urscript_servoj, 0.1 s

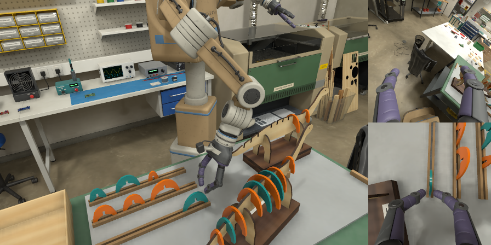R joints 77 60 -125 78 -66 -8 -23, 220 -593 96, -31 -31 -90, -71 70 0, 15, tips 0 -16 146, 0 16 146. L joints 39 78 -19 142 -59 -21 -124, 425 292 438, 78 -35 -52, -12 -90 43, 126, tips 0 75 146, 0 -74 147. Torso joints 738. Base. Camera 381 -1117 619, -33 81 -49, 94 35 -6
servoj([1.3373, 1.0492, -2.1884, 1.3528, -1.1553, -0.1450, -0.4097]) # right
rq_move(224) # right
set_thumb([0.000, -0.016, 0.146]) # right
set_index([0.000, 0.016, 0.146]) # right
servoj([0.6734, 1.3566, -0.3302, 2.4807, -1.0352, -0.3686, -2.1576]) # left
rq_move(0) # left
set_thumb([0.000, 0.075, 0.146]) # left
set_index([0.000, -0.074, 0.147]) # left
set_torso([0.738])
set_base([0.000, 0.000, 0.0000])

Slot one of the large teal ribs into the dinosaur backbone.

servoj([1.2441, 1.0418, -2.1220, 1.2878, -1.1243, -0.1592, -0.4535]) # right
rq_move(221) # right
set_thumb([0.000, -0.017, 0.146]) # right
servoj([0.6779, 1.3556, -0.3303, 2.4810, -1.0392, -0.3668, -2.1547]) # left
set_base([0.000, 0.000, -0.0002])
